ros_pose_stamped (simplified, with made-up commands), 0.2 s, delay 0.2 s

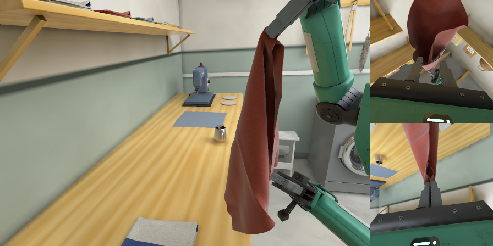R 576 -155 536, 19 -70 -69, 96 26 0, 2. L 475 -183 176, 79 -1 62, 1 100 0, 37. Camera 928 113 522, -48 -81 -34, -85 53 -5
right_pose: {position: {x: 0.5757, y: -0.1546, z: 0.5365}, orientation: {x: 0.558, y: 0.731, z: -0.236, w: 0.313}}
right_gripper: {position: 0.0024}
left_pose: {position: {x: 0.4751, y: -0.1826, z: 0.1760}, orientation: {x: 0.002, y: 0.438, z: -0.003, w: 0.899}}
left_gripper: {position: 0.0370}

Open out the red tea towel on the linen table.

right_pose: {position: {x: 0.5755, y: -0.1547, z: 0.5366}, orientation: {x: 0.559, y: 0.731, z: -0.237, w: 0.313}}
right_gripper: {position: 0.0000}
left_pose: {position: {x: 0.4898, y: -0.1819, z: 0.1872}, orientation: {x: 0.002, y: 0.438, z: -0.003, w: 0.899}}
